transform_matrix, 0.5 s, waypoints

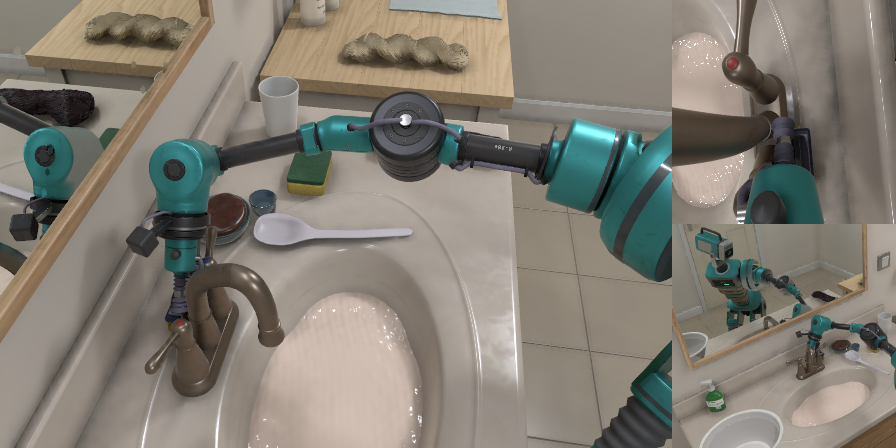R 559 -499 891, 39 41 -83, 78 -63 5, 40. Camera 686 26 1522, -42 -59 -69, -81 58 0
matrix: 0.497 0.777 0.385 0.559 0.665 -0.627 0.407 -0.499 0.558 0.054 -0.828 0.891; gripper: 0.040

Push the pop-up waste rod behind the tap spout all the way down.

matrix: 0.472 0.754 0.457 0.501 0.674 -0.643 0.364 -0.523 0.568 0.136 -0.812 0.998
